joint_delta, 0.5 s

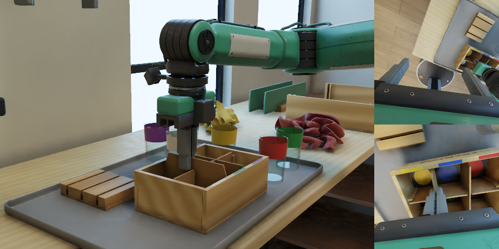R joints 79 38 -80 110 83 -96 84, 533 -142 88, -1 0 -100, -22 -97 0, 2. L joints 119 24 -97 84 116 -98 59, 602 92 355, 0 0 -100, 0 -100 0, 110. Torso joints 546. Base. Camera 255 534 331, 37 -90 -23, -92 -38 1

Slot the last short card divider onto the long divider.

R484500491499480513499498 B500500500
